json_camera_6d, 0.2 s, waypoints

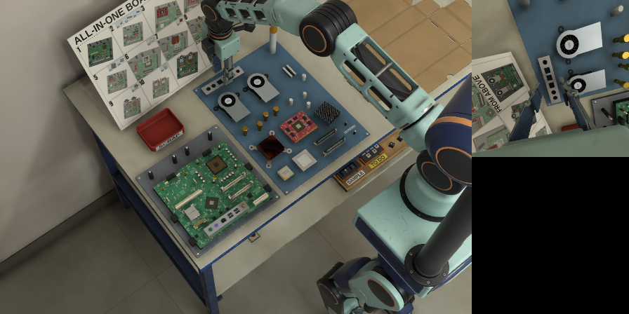R -38 -239 1785, 1 46 89, 58 72 -38, 40. Base. Camera 1521, -2 -47 -88
{"arm": {"position": [-0.038, -0.239, 1.785], "rotation": [0.813, -0.521, 0.260, 0.582, 0.718, -0.381], "gripper": 0.040}, "base": [0.000, 0.000, 0.000]}

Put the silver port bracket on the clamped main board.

{"arm": {"position": [-0.037, -0.225, 1.809], "rotation": [0.813, -0.521, 0.261, 0.582, 0.718, -0.381], "gripper": 0.040}, "base": [0.000, 0.000, 0.000]}
